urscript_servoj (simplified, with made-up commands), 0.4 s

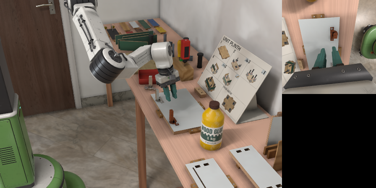R joints 91 71 -126 134 40 -78 -44, 664 -160 109, 17 -8 -98, -97 -17 -16, 23. Torso joints 554. Camera 204 -1327 864, 23 83 -51, 96 -28 -3
servoj([1.5808, 1.2390, -2.1928, 2.3395, 0.7006, -1.3653, -0.7678])
rq_move(194)
set_torso([0.554])

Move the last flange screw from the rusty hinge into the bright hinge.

servoj([1.5749, 1.2719, -2.0795, 2.0961, 1.0392, -1.3137, -0.9064])
